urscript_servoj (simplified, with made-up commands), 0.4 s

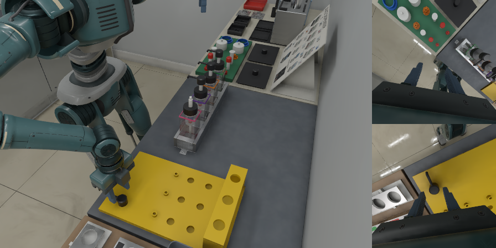R joints 82 81 -123 124 -117 57 61, 282 -352 67, 0 0 -100, 19 98 0, 44. L joints 109 109 -91 135 -83 106 -126, 238 419 316, 1 1 -100, 47 -89 0, 56. Torso joints 469. Base. Camera 629 -689 740, -28 68 -68, 92 39 0
right: servoj([1.4236, 1.4201, -2.1458, 2.1564, -2.0391, 1.0035, 1.0688])
right: rq_move(153)
left: servoj([1.9004, 1.9062, -1.5865, 2.3510, -1.4462, 1.8523, -2.1953])
left: rq_move(126)
set_torso([0.469])
set_base([0.000, 0.000, 0.0000])

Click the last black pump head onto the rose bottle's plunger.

right: servoj([1.3997, 1.3945, -2.1513, 2.1284, -2.0536, 0.9769, 1.0827])
left: servoj([1.9002, 1.9041, -1.5867, 2.3505, -1.4463, 1.8524, -2.1940])
